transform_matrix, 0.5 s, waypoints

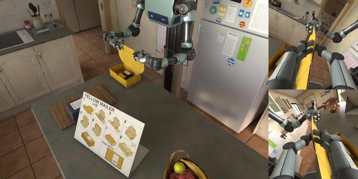R 435 -86 244, -4 100 -8, 92 0 -38, 0, tips 0 -8 144, 12 5 146, -12 7 147. L 435 91 244, -3 -100 -8, -92 0 39, 0, tips 0 9 145, 12 -4 146, -12 -6 146. Base. Camera 1226 1116 942, -46 -63 -63, -78 62 -4
right matrix: 0.382 0.924 -0.035 0.435 0.084 0.003 0.996 -0.086 0.920 -0.383 -0.077 0.244; gripper: 0.000; thumb: 0.000 -0.008 0.144; index: 0.012 0.005 0.146; middle: -0.012 0.007 0.147
left matrix: 0.386 -0.922 -0.032 0.435 -0.085 -0.001 -0.996 0.091 0.919 0.387 -0.079 0.244; gripper: 0.000; thumb: 0.000 0.009 0.145; index: 0.012 -0.004 0.146; middle: -0.012 -0.006 0.146
base: 0.000 0.000 0.000

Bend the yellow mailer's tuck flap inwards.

right matrix: 0.841 0.534 -0.085 0.450 0.099 0.003 0.995 -0.088 0.532 -0.845 -0.050 0.228; thumb: 0.000 0.014 0.132; index: 0.012 -0.010 0.138; middle: -0.012 -0.010 0.138
left matrix: 0.839 -0.538 -0.080 0.450 -0.097 -0.003 -0.995 0.091 0.535 0.843 -0.055 0.229; thumb: 0.000 -0.013 0.132; index: 0.012 0.011 0.137; middle: -0.012 0.012 0.137
